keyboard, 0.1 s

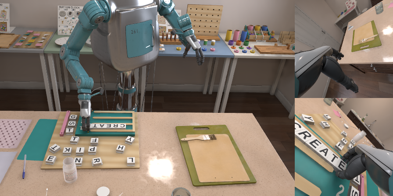R -265 918 1139, 0 100 0, 5 0 -100, 35, tips 15 22 124, 21 72 126, 4 72 124. L 291 671 1473, 0 100 0, -67 0 74, 96, tips 15 12 123, 21 -106 124, 4 -106 125. Base. Camera 960, 3 54 84, 100 -5 0

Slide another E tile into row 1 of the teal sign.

R> a9 s1 z6 thumb 0 -2 0 index 0 2 0 middle 0 3 0
